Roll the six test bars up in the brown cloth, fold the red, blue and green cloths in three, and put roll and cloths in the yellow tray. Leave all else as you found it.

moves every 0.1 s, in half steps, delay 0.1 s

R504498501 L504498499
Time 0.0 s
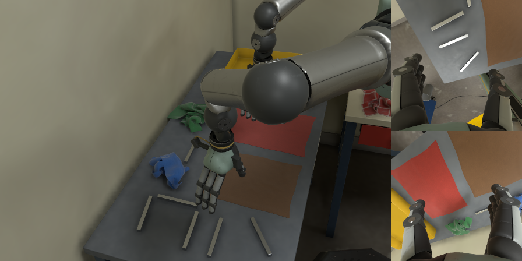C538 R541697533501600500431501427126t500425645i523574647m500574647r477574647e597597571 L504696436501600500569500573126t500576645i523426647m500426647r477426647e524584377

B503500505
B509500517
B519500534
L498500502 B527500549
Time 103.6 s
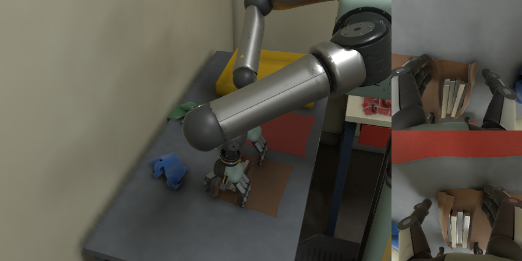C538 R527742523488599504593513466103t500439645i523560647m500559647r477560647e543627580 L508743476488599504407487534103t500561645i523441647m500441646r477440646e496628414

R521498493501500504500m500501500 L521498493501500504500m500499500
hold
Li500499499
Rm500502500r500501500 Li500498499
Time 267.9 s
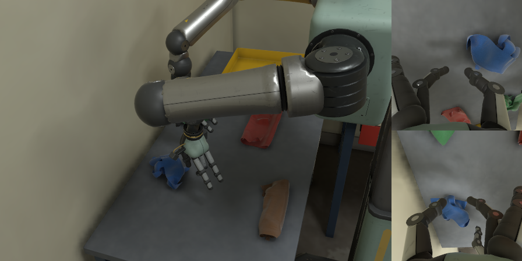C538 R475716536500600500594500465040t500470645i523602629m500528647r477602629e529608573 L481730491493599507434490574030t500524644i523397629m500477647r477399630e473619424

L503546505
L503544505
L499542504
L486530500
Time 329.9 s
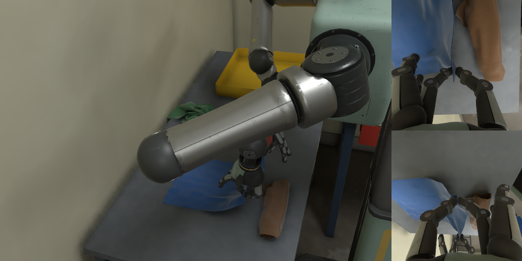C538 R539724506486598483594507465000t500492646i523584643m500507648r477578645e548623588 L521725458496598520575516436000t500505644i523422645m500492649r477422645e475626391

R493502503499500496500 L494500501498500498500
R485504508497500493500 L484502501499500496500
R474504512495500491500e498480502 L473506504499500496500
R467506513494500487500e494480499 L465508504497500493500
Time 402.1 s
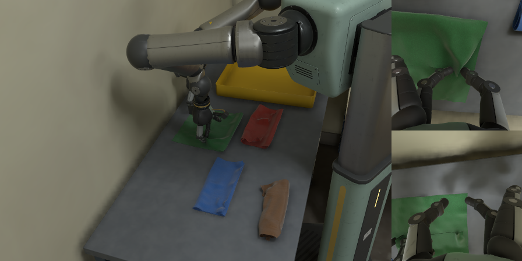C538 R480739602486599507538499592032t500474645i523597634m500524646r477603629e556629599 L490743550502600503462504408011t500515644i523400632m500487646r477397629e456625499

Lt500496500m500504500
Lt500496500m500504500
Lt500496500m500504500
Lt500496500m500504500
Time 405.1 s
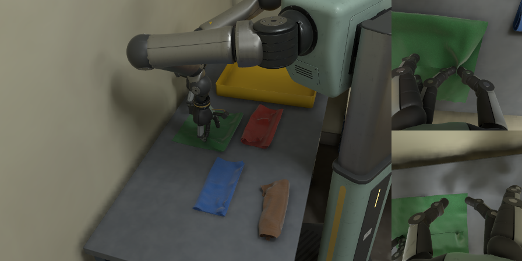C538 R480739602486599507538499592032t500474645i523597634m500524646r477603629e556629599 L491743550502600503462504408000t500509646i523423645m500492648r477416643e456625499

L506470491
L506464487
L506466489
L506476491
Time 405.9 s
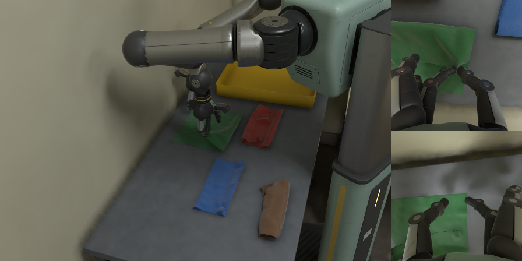C538 R480739602486599507538499592032t500474645i523597634m500524646r477603629e556629599 L491734547502600504462504408000t500509646i523423645m500492648r477416643e455620494

hold
L502500498t500487494i500497499m500521489r500497498
L500500498t500498497i500488494m500507495r500489493
L498500498t500511499i500485492m500490498r500483488
L498500498t500516499i500482489m500484498r500485489
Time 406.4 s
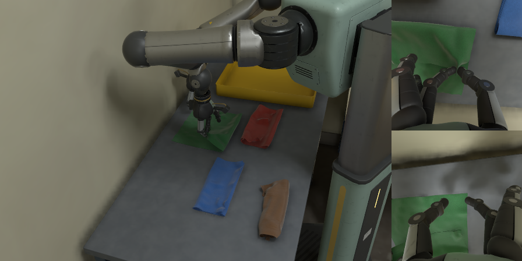C538 R480739602486599507538499592032t500474645i523597634m500524646r477603629e556629599 L491734547502600503462504408001t500511645i523413641m500492647r477410639e455620494

L498500498t500517500i500485489m500482500r500492493
L498500498t500510500i500489491m500489500r500495496
L498500498i500494495m500496500r500495495
L498500498t500501500
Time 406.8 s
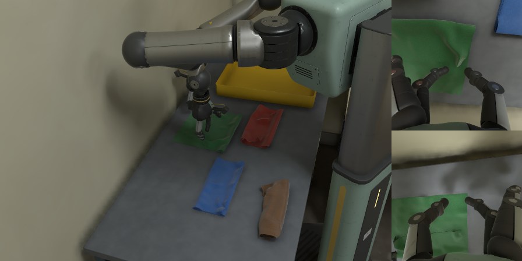C538 R480739602486599507538499592032t500474645i523597634m500524646r477603629e556629599 L490735546502600503462504408031t500525645i523398630m500476646r477399631e455621493

L498500498
L498500498
L498500498r500498498
hold
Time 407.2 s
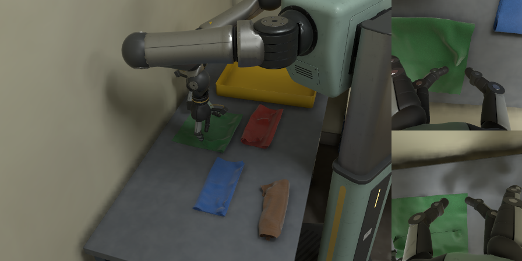C538 R480739602486599507538499592032t500474645i523597634m500524646r477603629e556629599 L489735546502600503462504408032t500525645i523397629m500476646r477402633e454621493

L500498498r500498498
hold
Lr500498498
hold
L502498500
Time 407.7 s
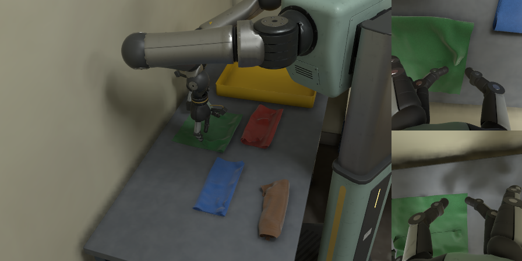C538 R480739602486599507538499592032t500474645i523597634m500524646r477603629e556629599 L489735546502600503462504408032t500525645i523397629m500476646r477404635e454621492

L493494505
L482488511
L466488519
L457490525e501486508
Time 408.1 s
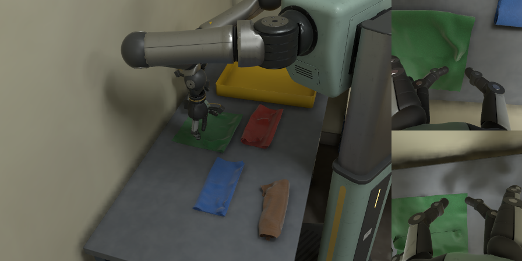C538 R480739602486599507538499592032t500474645i523597634m500524646r477603629e556629599 L483734549502600503462504408032t500525645i523397629m500476646r477405635e454619492

L453494528
L452500530
L451506528
L451508528
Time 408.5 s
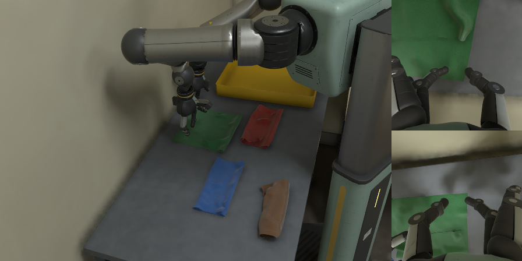C538 R480739602486599507538499592032t500474645i523597634m500524646r477603629e556629599 L472734555502600503462504408032t500525645i523397629m500476646r477405635e455618494

L455516525
L458522521
L467522517
L478516512
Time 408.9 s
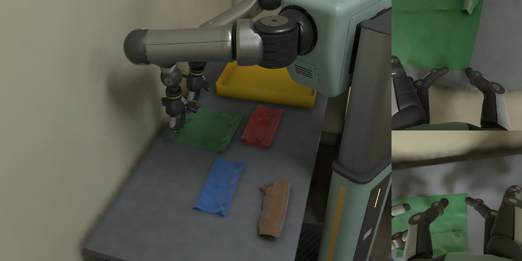C538 R480739602486599507538499592032t500474645i523597634m500524646r477603629e556629599 L464739559502600503462504408032t500525645i523397629m500476646r477405635e455621498

L489506506
hold
hold
hold
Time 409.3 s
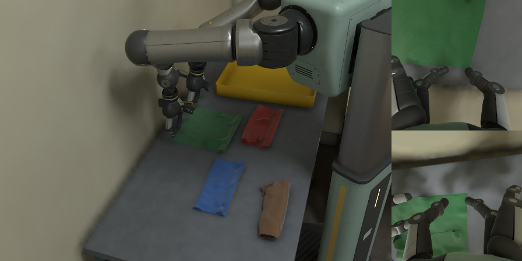C538 R480739602486599507538499592032t500474645i523597634m500524646r477603629e556629599 L462740560502600503462504408032t500525645i523397629m500476646r477405635e456622499

R505508497 L502510498e503502509
R503520494500502498500 L500520498
R503528494e493540470 L500524500500502500500
R503524496500502498500 L500522500
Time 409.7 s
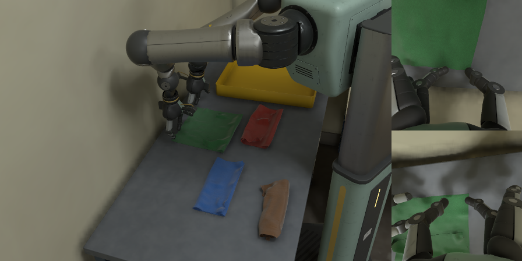C538 R480744602487599507539499592032t500474645i523597634m500524646r477603629e555633596 L462744560502600503461504408032t500525645i523397629m500476646r477405635e456623500

R505514497 L502514498
hold
Rm500499500
R504500501
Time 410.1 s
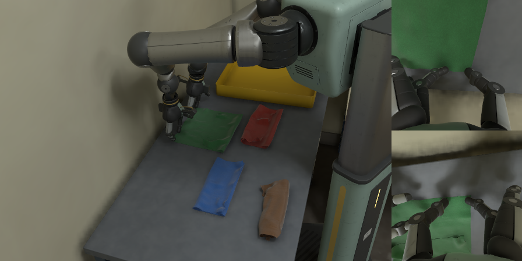C538 R480745601488599507539499592031t500475644i523597634m500523646r477603629e554635594 L462745560502600503461503408031t500525644i523397629m500476646r477405635e456624501

hold
L502502500502500500500
Rt500503500i500506495m500497500 Lt500498500m500503500r500493494
R502500498t500504500m500496500 L504502503t500496500m500504500
R503500496m500496500 L505502505
R503500496t500504500m500496500 L505502505m500504500
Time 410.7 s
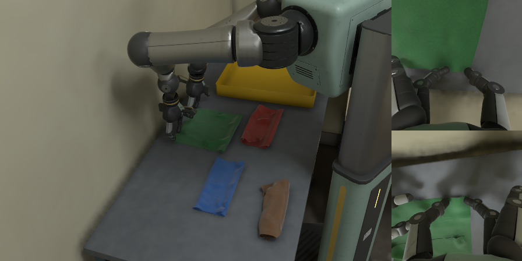C538 R480745601488599507539499592025t500477644i523601630m500520646r477603629e554635594 L462745560501600503461504408026t500522644i523397629m500479646r477401632e457624501

R503500496t500504500m500496500 L503502505t500497501m500504501
R503500494m500496500 L503502505t500497501m500504501
R503500494t500504500m500496500 L506502503t500497501m500505500
R503500494m500496500 L506502503t500496501m500506500
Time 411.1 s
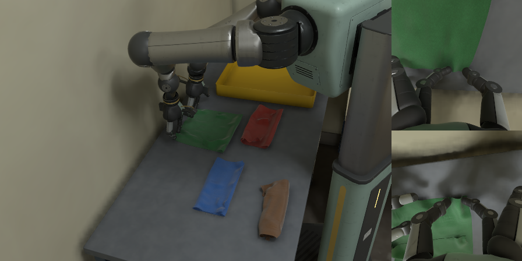C538 R480745600488599507539499592017t500481644i523602629m500516646r477603629e554636593 L462745561501600503461504408018t500519645i523397629m500484647r477400632e457624501

R503500494t500504500m500496500 L505502505t500496500m500506499
R503500494m500496501 L505502505t500496500m500506500
R501500494t500503501m500496501 L505502505t500496500m500505500
Rt500503500m500496500 L506502503t500496500m500505500
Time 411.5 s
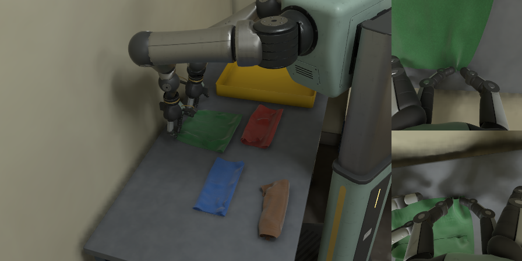C538 R479745599488599507540498592010t500484644i523602629m500512647r477603629e553636592 L463745562501600504461504408007t500515644i523397629m500490647r477400632e457624502

R503500494t500504501m500495500 L506502503t500496501m500505500
R503500494t500505500m500494500 L506502503t500497501m500505500
R501500492t500505500m500496499 L505502505t500496501m500506500
Rt500506500m500498499 L505502505t500495500m500506499
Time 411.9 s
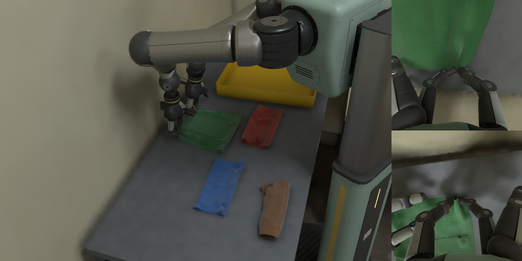C538 R479744598488599507540498592006t500487645i523602629m500511648r477603629e553636591 L463745563501600504461504408000t500512645i523397629m500493648r477400631e457624503

R503502496t500506500 Lt500496499m500507497
Rt500502499m500496498 L504504501t500489495i500503502m500517491r500501500
R504502499t500507497i500499501m500486495r500499501 Lt500484492i500506505m500525486r500503503
Rt500512494i500496504m500476490r500496504 Lt500483491i500506505m500528484r500506505
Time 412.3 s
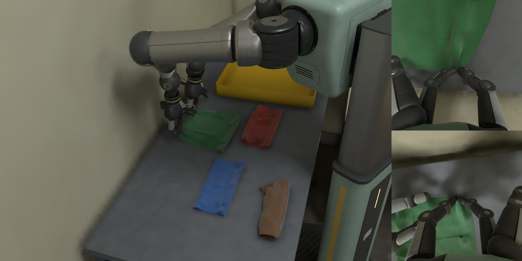C538 R479745598488599507540498592004t500489645i523602630m500511647r477602629e553636591 L463745564501600504461504408000t500511645i523401632m500494648r477403634e457625503

R504502499t500516492i500493506m500471486r500493506 Li500506505r500506504
Ri500492506r500493506 Li500506505r500506504
Ri500493505r500494505 Lt500483492i500507505r500505503
R504498499i500494505r500493505 L505500497i500507505r500507504
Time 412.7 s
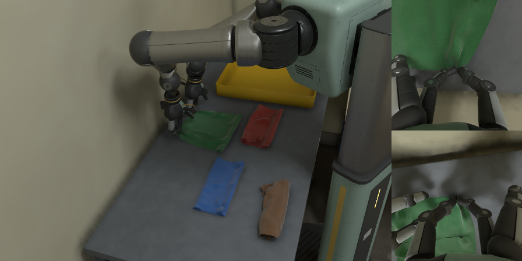C538 R479745598488599507540498592000t500490645i523593637m500508647r477595636e553636591 L463745564501600504461504408000t500510645i523408638m500494648r477410639e457625503

R509492497i500493504r500494504 L507494497498500502500r500507504
R513482496i500493504r500495503 L511484494497500506500i500505503r500507504
R519472497i500494504r500495503 L520472491501500508500i500503502r500506503
R525468494500500502500i500493504r500494503 L524468488502500511500r500505502
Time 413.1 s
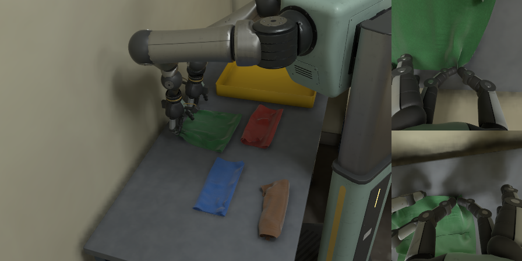C538 R480742597488599507539498592000t500490645i523586641m500508647r477589640e554632596 L465742563498600503461502408000t500510645i523413641m500494648r477417643e457623502

R530470491499500504500r500494503 L529470487504500513500i500502501r500504502
R534474490501502504500i500497501r500495503 L531474485504500513500i500501500r500503501e498484498
R534476490501502504500i500498501r500495503 L531476485504500511500
R534480490501500506500i500498501r500495502 L533480485504500511500i500502501r500502501
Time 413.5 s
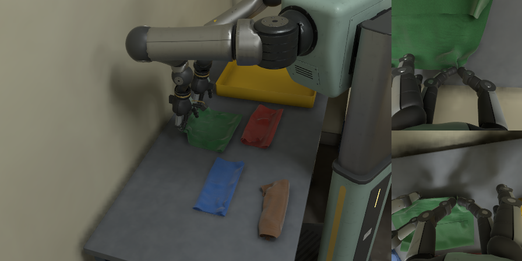C538 R486736595485598508540499592000t500490645i523581644m500508647r477582643e560627606 L471736560490599506460502408000t500510645i523415642m500494648r477422645e456619500

R534482490503500509500i500497501r500498501 L535482486504500513500i500504502
R539484486503500509500r500499500 L537484484504500513500
R539486484503500509500r500498500 L539488484504500513500
R539490484503500509500i500499500r500498501 L539490484504500515500i500503501
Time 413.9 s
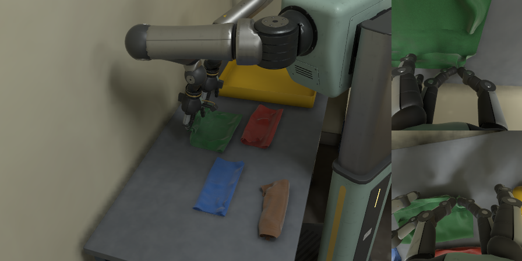C538 R493733592478597510540500592000t500490645i523578645m500508647r477579645e566623614 L478733557480598510460501408000t500510645i523418644m500494648r477422645e456619501

R539494486502500511500 L539492484504500513500
R539496486504500511500 L539494486504500513500i500502501
R539498484504500511500 L539500484504500515500i500502501e515510545
R539502484504500513500 L539504484504500515500e520514552
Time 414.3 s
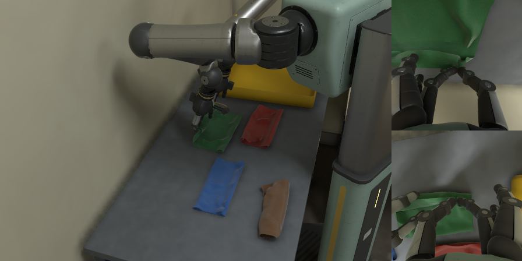C538 R501732589470595513540500592000t500490645i523577645m500508647r477578645e571622620 L486732554471595513460500408000t500510645i523421645m500494648r477423645e458620508

R539504486504500513500 L539504484504500513500e522518550
R539508484506500513500 L539506484504500513500e526524553
R537510484506500513500 L537510484504500515500e530528562
R537512486504500513500 L537512484504500515500e541530570
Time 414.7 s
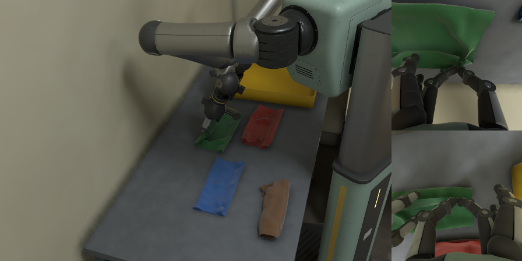C538 R509734586460590517539501592000t500490645i523577645m500508647r477578645e576625623 L494734550461590516460499408000t500510645i523422645m500494648r477423645e464625520

R537514488504500513500 L537514486506500513500e554522578
R537514486504500513500 L537516486506500513500e568518587
R537516486504502511500 L537514486504498513500e576516588
R535514488505500509500 L535514486502498511500e582512581
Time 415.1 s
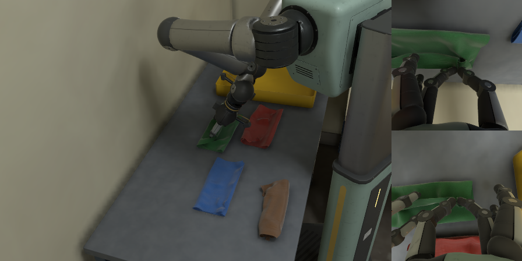C538 R517737583453586519540501592000t500490645i523577645m500508647r477578645e579629625 L502737547453586520460499408000t500510645i523422645m500494648r477423645e478630538

R526510490505500509500 L526510488503500509500e570500567
R517506493 L517506493501500506500e551496545
R509504495 Le523498518
L503500496
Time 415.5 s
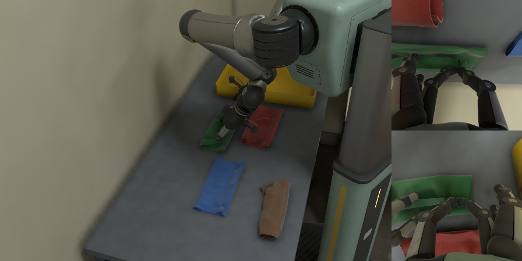C538 R520738582450584521540501592000t500490645i523577645m500508647r477578645e581631626 L504739546449584520460498408000t500510645i523422645m500494648r477423645e490630548

hold
hold
hold
hold
R500498500
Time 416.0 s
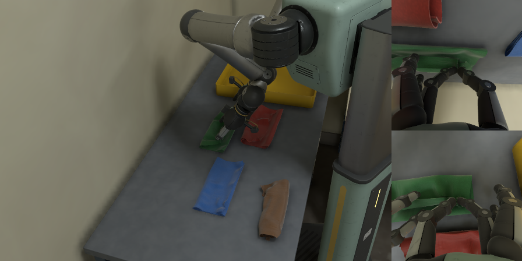C538 R520738582450584521540501592000t500490645i523577645m500508647r477578645e581631626 L504739546450584520460498408000t500510645i523422645m500494648r477423645e490630548

R498498500
hold
R500498498
hold
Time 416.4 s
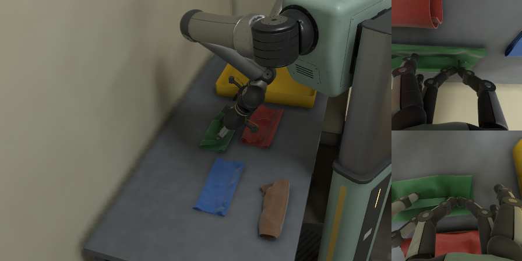C538 R519738582450584521540501592000t500490645i523577645m500508647r477578645e581631626 L504739546450584520460498408000t500510645i523422645m500494648r477423645e490630548

L502498498502500500500m500527484
R504498501t500510494i500505498m500482490r500505498 L501498496t500488494i500496498m500520488r500495498e502496502
Rt500498498i500513493m500498496r500513493 L501498492500500498500t500502498i500486492m500502496r500486492e501486504
R506496503t500487500i500518489m500513500r500517489 L502498490t500513500i500483490m500486499r500483490e503480509
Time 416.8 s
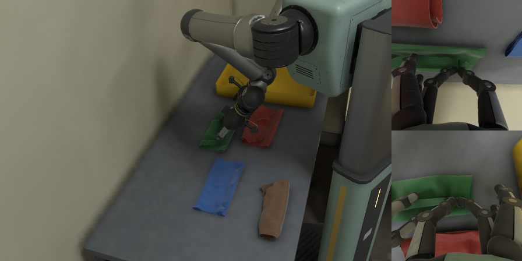C538 R520738582450584521540501592001t500489644i523585641m500507645r477585642e581630626 L504739545450584521460499408000t500511644i523415641m500493646r477415642e491629549

R505496505t500485501m500517501r500515490 L499496492t500515500i500480486m500482499r500480486e505484507
R506498503498500498500t500486501i500511492m500517502r500512491 L499496492498500500500t500514501i500486490m500482501e498488502
R506498503t500492501i500507495m500508501r500510493 L499496492498500498500t500508500i500491493m500491500r500491493e495490495
R504496503t500497500 L499496492t500503500m500497500e491492494
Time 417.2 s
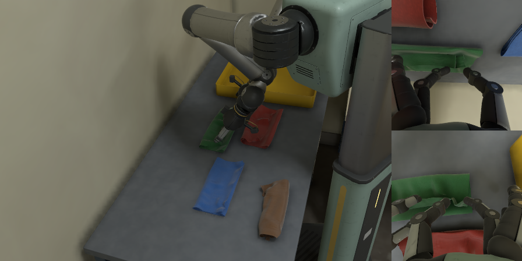C538 R520738584451585520540502592030t500475645i523598633m500523647r477599632e582630627 L504738544451585520460499408030t500524645i523398630m500477646r477399630e491627550

R504496503i500503498 L501496492
R506498501500500498500i500503498 L501498492
R506498503i500503498r500501499 L501498492500500498500
R504496503 L499496492
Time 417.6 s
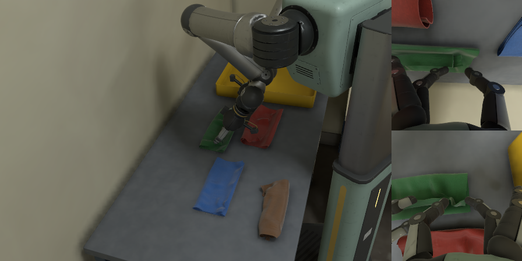C538 R521738585452585520540501592031t500475645i523603629m500524647r477601630e582629627 L504738543452585520460499408031t500525645i523397629m500477646r477397629e490626549

R506496503498500498500 L499496492498500498500
hold
R502498500
hold
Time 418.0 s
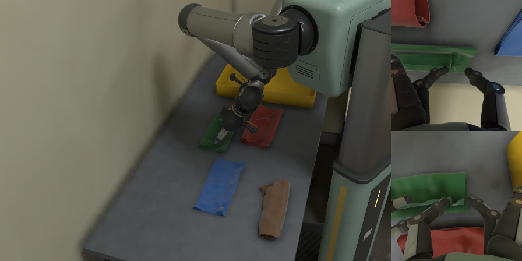C538 R522737585452586519540502592031t500475645i523603629m500524647r477601630e583628628 L504738542453586520460499408031t500525645i523397629m500477646r477397629e489625548

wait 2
R509498497499500496500 L507496493499500496500
R517496495497500491500 L514494488496500489500
R525490494494500485500 L521492481493500481500
R532484493493500481500 L526486478492500474500e426472433
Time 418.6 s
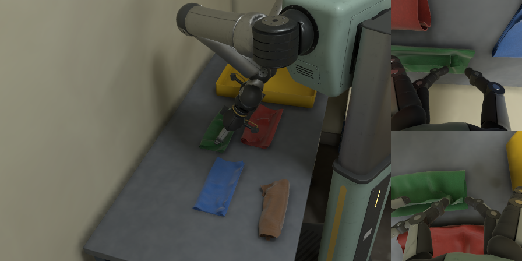C538 R525737585458589517540501592031t500475645i523603629m500524647r477601630e583627628 L506737540460590517460499408031t500525645i523397629m500477646r477397629e484622545

R526474492492500476500 L523476482490500474500e413476414
R519466493492500474500 L516466487490500474500e413474400
R515462496492500476500 L512462490492500476500e424480398
R514462498492500478500e498470502 L512462490492500476500e436488396
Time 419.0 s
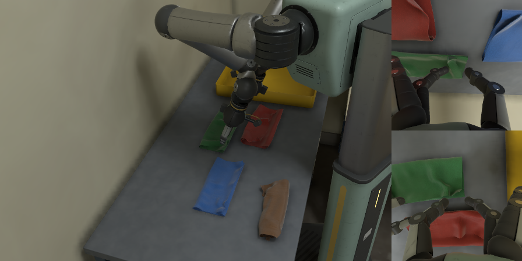C538 R530730584474596512540500592031t500475645i523603629m500524647r477601630e582620628 L510731537477597510460500408031t500525645i523397629m500477646r477397629e467618526

R512470498493500481500e498480500 L510470491493500481500e455492417
R510478500494500485500 L507476495496500487500e471492444
R504486499 L504486499497500493500e485496471
L504496499
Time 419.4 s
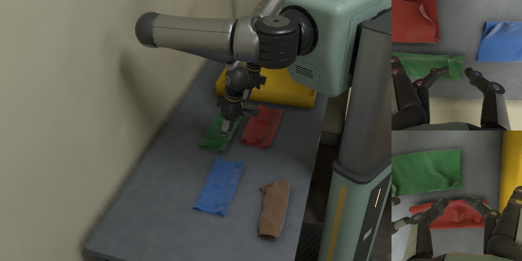C538 R532726583484598508540499592031t500475645i523603629m500524647r477601630e582616628 L511726536487599507460501408031t500525645i523397629m500477646r477397629e460616513

hold
hold
R504496499498506500500t500497500m500503500 L502496500500506500500t500504500m500496500
R508492499498514498500t500493500m500507500 L502494500498514500500t500508500m500492500
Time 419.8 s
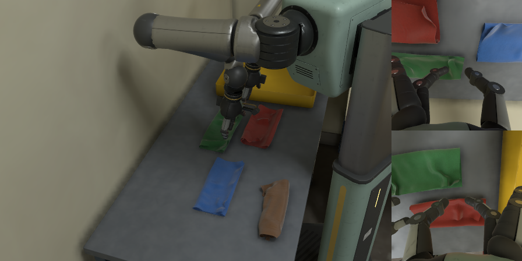C538 R532725583484598507541500591032t500475645i523603629m500524647r477601630e582616628 L512726536488599506458501409032t500526645i523397629m500476646r477397629e460616513

R511488498496524497500t500490500m500510500 L502490502498524498500t500511500m500489500
R512486498494530497500t500488500m500511500 L504486503496530497500t500512500m500488500
R514488498495532495500t500488500m500512500 L504484503496532497500t500512500m500488500
R514486498495534495500t500487500m500512500 L503486505496534497500t500513500m500488500
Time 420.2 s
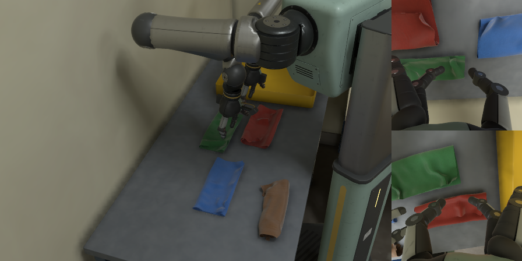C538 R534723583489599507559501581055t500463645i523603629m500536647r477601630e582616629 L512723536491599506441500420057t500537645i523397629m500463646r477397629e459614510

R512486498495534495500t500487500m500512500 L501488504494534497500t500513500m500488500
R512486500495532495500t500488500m500511500 L501486504494532497500t500511500m500490500e497482491
R512486498494532497500 L501484504496532497500t500508500e497482491
R514486498494534497500 L501486504496534497500e497486491
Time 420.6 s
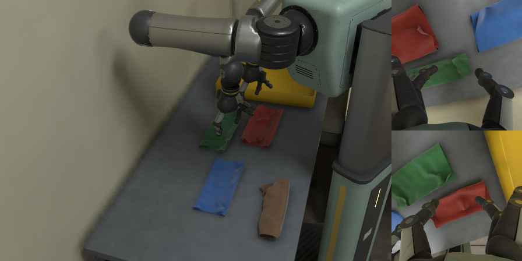C538 R537720583493600505577502563080t500451645i523603629m500549647r477601630e584616629 L512720537495600505423499437081t500550645i523397629m500451647r477397629e458611508

R514486498495534495500 L503486505494534497500e499488494
R514486498495532495500 L503484505494532497500e500484498
R514488498495532495500t500499500 L501486504496532497500e501486496
R512484498494534497500 L501486504496534497500e500482498
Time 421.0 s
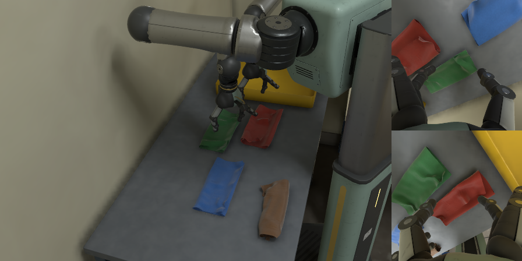C538 R539718583497600503589501545084t500449645i523603629m500550647r477601630e585616631 L512718538498600502411499455084t500552645i523397629m500450646r477397629e458607507

R514488498496534497500e506480501 L503490505496534497500e500486500
R514490498496532497500e500472500 L505490505496532497500e502492502
R515494494496532497500e502486498 L507496505498532500500e501496506
R515498492498532498500 L507498507500534500500
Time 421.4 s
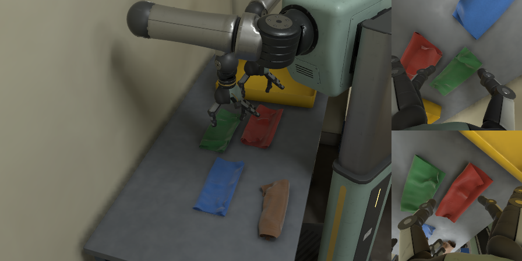C538 R542715582500600500598500518084t500448645i523603629m500550647r477601630e586612631 L512716539500600500402500482084t500552645i523397629m500450646r477397629e458605508

R514500492500534500500 L507500505500534500500
R514500492500534500500 L509500506500532500500
R514500492500534500500 L509500506500532500500
R514502490500534500500 L509500506500534500500
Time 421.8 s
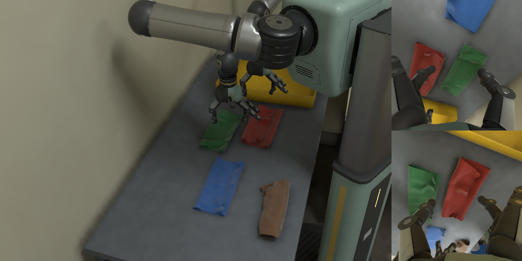C538 R544716581500600500600500496084t500448645i523603629m500550647r477601630e587614632 L514716541501600500400501504084t500552645i523397629m500450646r477397629e459605510

R514502490500534500500 L509500506500534502500
R516500491500532500500 L507500505500534502500
R515500492500532500500e500494502 L507500505500534500500
R514500492500534500500e494478497 L509500506500534500500
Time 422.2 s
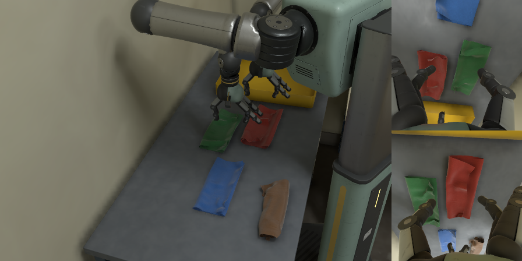C538 R547716579500600500596500471084t500448645i523603629m500550647r477601630e588615632 L515717542500600500404500530084t500552645i523397629m500450646r477397629e460605513

R514500492500534500500e496486497 L509500506500534500500
R516500491500534500500 L507500505500534500500e508494514
R516500491500534500500 L507500507500532500500
R514500492500534500500 L507500507500532500500
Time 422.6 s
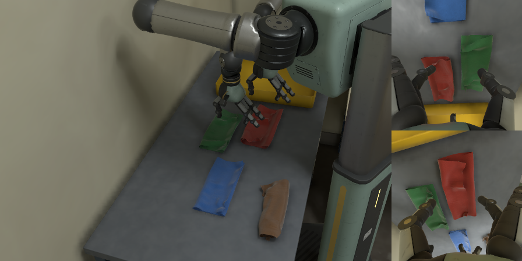C538 R550716578500600500585500448084t500448645i523603629m500550647r477601630e587614632 L516717544500600500415500553084t500552645i523397629m500450646r477397629e462604516

R514500490500534500500 L509500506500534500500
R514500490500532500500 L509500506500532500500
R512500492500526500500 L508500503500526500500
R509500495500518500500 L506500503500518500500
